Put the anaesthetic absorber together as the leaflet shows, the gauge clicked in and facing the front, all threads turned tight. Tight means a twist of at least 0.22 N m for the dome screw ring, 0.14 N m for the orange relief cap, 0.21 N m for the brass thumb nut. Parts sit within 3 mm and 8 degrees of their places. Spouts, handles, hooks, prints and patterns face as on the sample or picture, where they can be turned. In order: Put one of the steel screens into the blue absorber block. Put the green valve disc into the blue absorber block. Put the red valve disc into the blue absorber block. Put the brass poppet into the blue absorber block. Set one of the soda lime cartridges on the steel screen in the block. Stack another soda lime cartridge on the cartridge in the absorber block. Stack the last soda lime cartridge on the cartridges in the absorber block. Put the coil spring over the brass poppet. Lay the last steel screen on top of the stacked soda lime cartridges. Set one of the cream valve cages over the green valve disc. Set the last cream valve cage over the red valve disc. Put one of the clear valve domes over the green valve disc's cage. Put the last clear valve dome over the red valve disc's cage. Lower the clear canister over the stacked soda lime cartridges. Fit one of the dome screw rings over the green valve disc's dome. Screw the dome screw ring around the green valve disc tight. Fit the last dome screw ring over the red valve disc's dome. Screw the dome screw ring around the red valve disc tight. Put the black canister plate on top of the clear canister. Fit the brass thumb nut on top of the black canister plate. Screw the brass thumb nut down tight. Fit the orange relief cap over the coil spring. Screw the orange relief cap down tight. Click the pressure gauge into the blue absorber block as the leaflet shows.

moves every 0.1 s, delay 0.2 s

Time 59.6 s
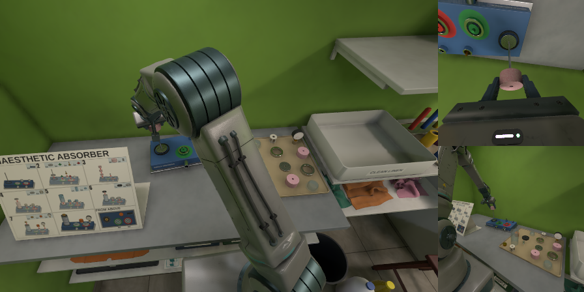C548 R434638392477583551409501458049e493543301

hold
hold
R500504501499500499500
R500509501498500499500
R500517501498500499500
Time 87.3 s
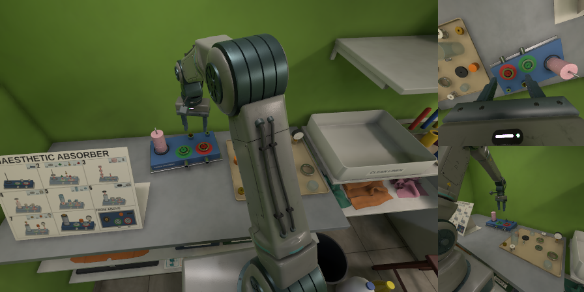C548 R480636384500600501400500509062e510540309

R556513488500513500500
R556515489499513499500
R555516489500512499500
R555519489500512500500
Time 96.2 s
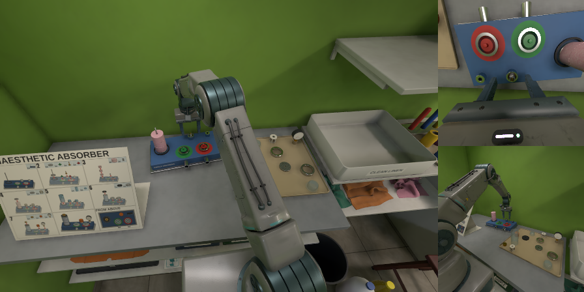C548 R467664410500600500403500475062e500569336

R551497483500501500500
R552499483
R552500483
R552501483499501500500
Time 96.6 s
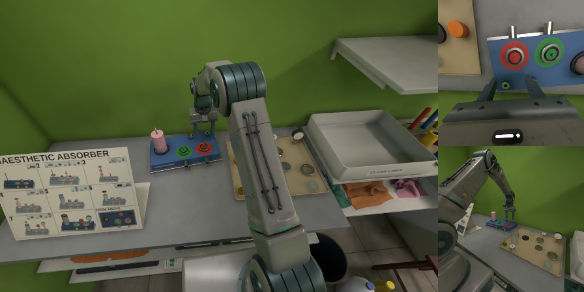C548 R485661405500600501403500475062e510558332

R552502483
R552503483
R552504483
R552504484500501499500
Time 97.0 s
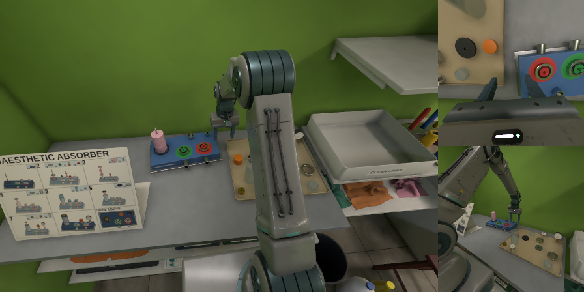C548 R507661398500600500403500476062e521551327

R552504483
R552504483500501500500
R552505483
R552506483500501500500
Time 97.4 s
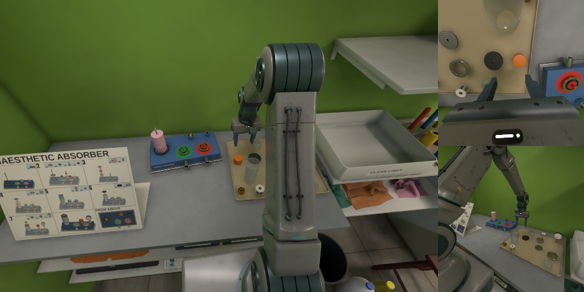C548 R528663392500600500403500477062e530547324

R551507484
R551508483
R550510484500501500500
R548513484
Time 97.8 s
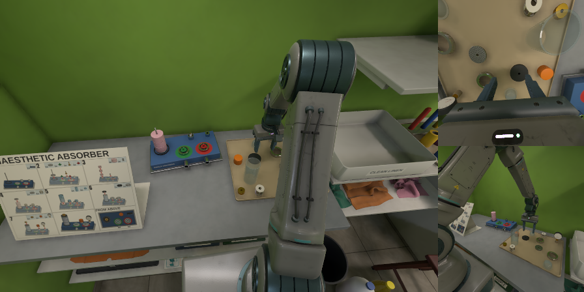C548 R549665385500600500402500478062e541545322

R539515488
R527516492
R514512496500500499500
R505506498
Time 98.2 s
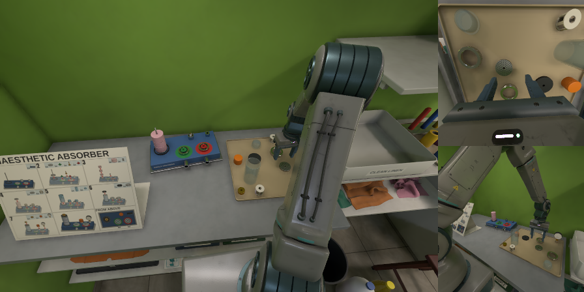C548 R568670379499600500402499479062e551547322

hold
hold
hold
R500506500
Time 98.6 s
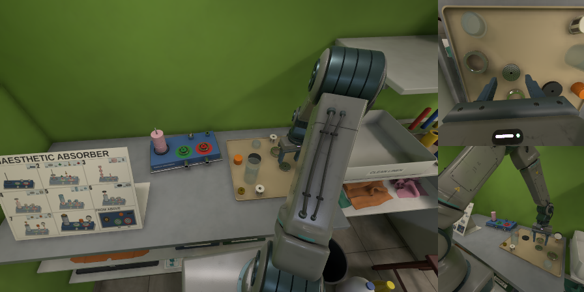C548 R572674378500600500402500479062e553548323

R500512500
R500519500
R500521500
R500519500
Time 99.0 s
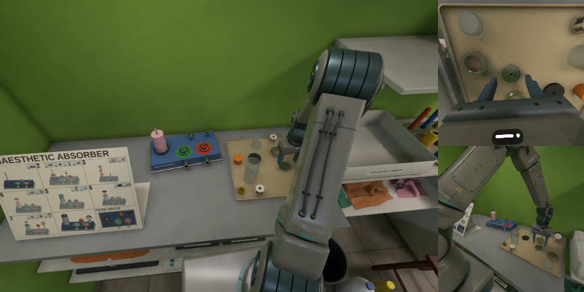C548 R572677378500600500402500479062e553550324

R500515500
R500508500
hold
R500500500
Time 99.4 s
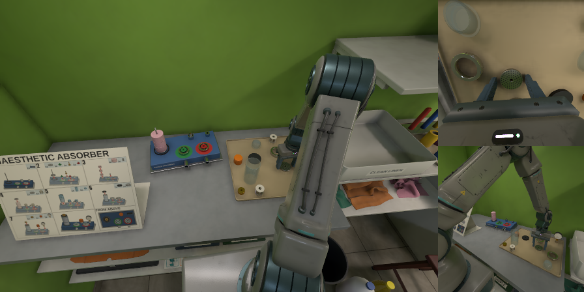C548 R572684378500600500402500479062e554554328

hold
R500500500500500500460
R500500500500500500460
R500500500500500500460
R500500500500500500490
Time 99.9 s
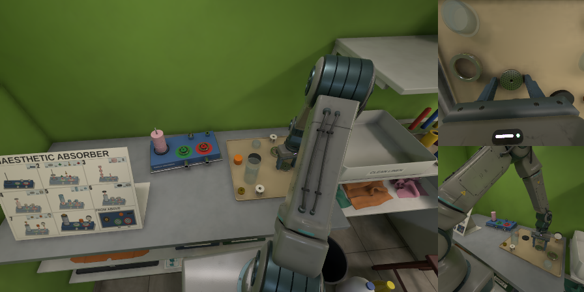C548 R572684378500600500402500479049e555554328

R499498500500500500490
R497491500500500500490
R492483501
R477476502
R462473504
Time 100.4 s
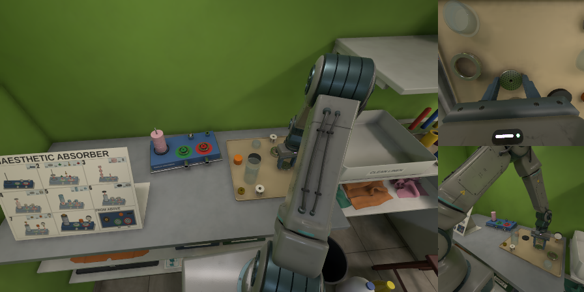C548 R571682378500600500402500479049e554553328

R452474506
R449476506
R448478506
R447478506500499501500
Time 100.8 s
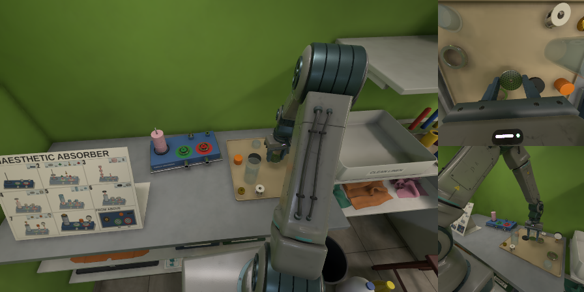C548 R556672380500600500402500479049e545547323

R446479506
R446480506500499500500
R446481506
R446482507500499500500
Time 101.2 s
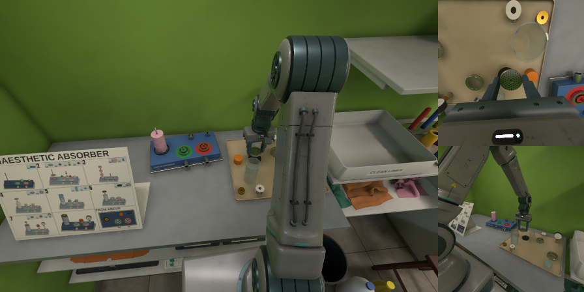C548 R534663382500600500402500478049e534543319

R446482507
R446482506
R446482506
R445482506500499501500
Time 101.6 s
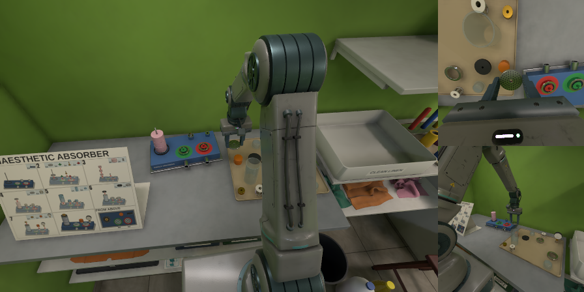C548 R512655384500600500403501477049e524541316

R445483506
R445483506499499500500
R446484506
R446484507500499500500e474510503
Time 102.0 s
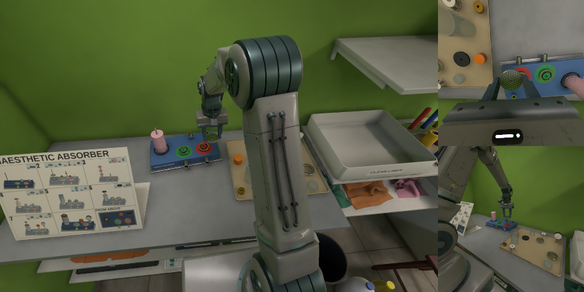C548 R489648386500600500403500476049e516542315

R446485507
R445484506
R445486506
R445487507500499501500
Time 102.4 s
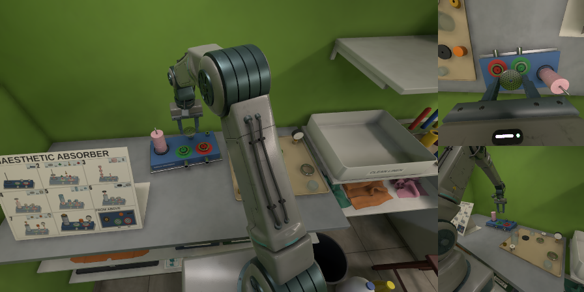C548 R467641389501600500403500475049e506546317

R446490507
R449493506
R460500504
R474505503
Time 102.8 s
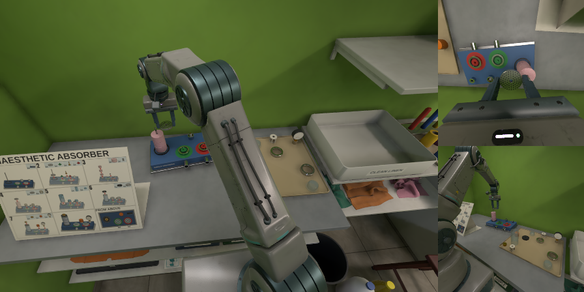C548 R444637391500600500403500475049e495554320

R488505502
hold
hold
hold
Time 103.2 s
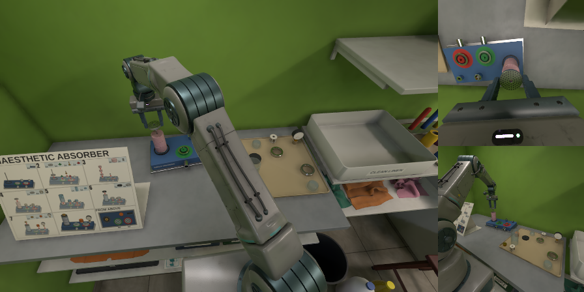C548 R435638392500600500403500475049e488562323

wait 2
R501501500500500499500
R501503501
R500504501
R500504501
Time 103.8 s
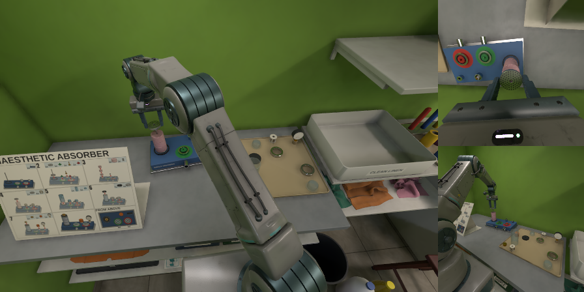C548 R435638392500600500403500475049e488562323

R500503500
R500503499
R500503500
R500502500
